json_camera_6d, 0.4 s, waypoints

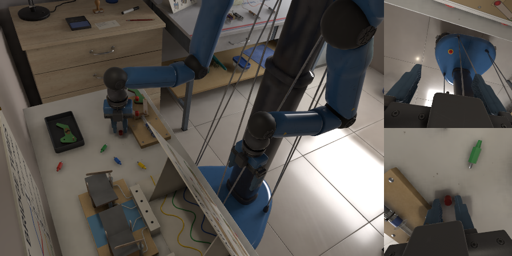R -264 1 1103, -10 70 71, -99 2 -17, 26. L 164 149 964, -10 70 71, -57 -62 54, 94. Base. Camera 838, 10 -70 -71
{"right": {"position": [-0.264, 0.001, 1.103], "rotation": [0.133, 0.713, -0.688, -0.986, 0.023, -0.167], "gripper": 0.026}, "left": {"position": [0.164, 0.149, 0.964], "rotation": [-0.817, 0.345, -0.461, -0.567, -0.625, 0.537], "gripper": 0.094}, "base": [0.000, 0.000, 0.000]}

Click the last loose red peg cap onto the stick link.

{"right": {"position": [-0.266, 0.013, 1.115], "rotation": [0.133, 0.713, -0.688, -0.986, 0.022, -0.167], "gripper": 0.026}, "left": {"position": [0.164, 0.149, 0.964], "rotation": [-0.817, 0.345, -0.461, -0.567, -0.625, 0.537], "gripper": 0.094}, "base": [0.000, 0.000, 0.000]}
